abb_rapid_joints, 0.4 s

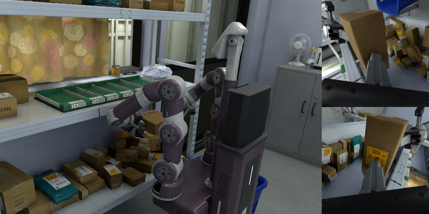R joints 23 -7 3 134 -114 -82 111, 322 -82 445, 21 89 -40, -39 45 80, 0. L joints 21 -3 -3 137 -114 -81 110, 323 73 442, 18 -90 -41, 41 44 -80, 0. Torso joints 340. Base. Camera -564 1040 956, 60 -74 -31, -76 -64 7
T_ROB_R: MoveAbsJ [23.2,-7.1,2.9,134.2,-114.0,-82.2,110.7], vmax, fine, tool0;
T_ROB_R: g_MoveTo 0.0;
T_ROB_L: MoveAbsJ [20.7,-2.9,-3.2,136.7,-114.1,-81.2,109.9], vmax, fine, tool0;
T_ROB_L: g_MoveTo 0.0;
Set_torso [340.0];
Set_base [0.0,0.0,0.0];

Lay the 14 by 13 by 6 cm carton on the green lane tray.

T_ROB_R: MoveAbsJ [22.2,-7.2,3.7,134.7,-113.2,-81.3,109.8], vmax, fine, tool0;
T_ROB_L: MoveAbsJ [19.8,-2.6,-3.1,137.5,-113.3,-80.5,109.1], vmax, fine, tool0;
T_ROB_L: g_MoveTo 0.4;
Set_torso [383.0];
